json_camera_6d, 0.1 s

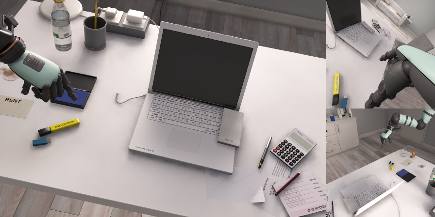R -275 -32 892, -11 66 74, 98 19 -2, 72, tips 15 -12 123, 26 105 125, 5 44 75, -11 40 66, -27 38 60. Base. Camera 1628, 11 -66 -74
{"arm": {"position": [-0.275, -0.032, 0.892], "rotation": [0.153, -0.726, 0.671, 0.982, 0.188, -0.021], "gripper": 0.072, "thumb": [0.015, -0.012, 0.123], "index": [0.026, 0.105, 0.125], "middle": [0.005, 0.044, 0.075], "ring": [-0.011, 0.040, 0.066], "little": [-0.027, 0.038, 0.060]}, "base": [0.000, 0.000, 0.000]}

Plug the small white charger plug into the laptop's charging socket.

{"arm": {"position": [-0.273, -0.033, 0.892], "rotation": [0.153, -0.726, 0.670, 0.982, 0.186, -0.022], "gripper": 0.071, "thumb": [0.015, -0.012, 0.123], "index": [0.026, 0.104, 0.124], "middle": [0.005, 0.043, 0.075], "ring": [-0.011, 0.040, 0.067], "little": [-0.027, 0.038, 0.060]}, "base": [0.028, -0.005, 0.070]}
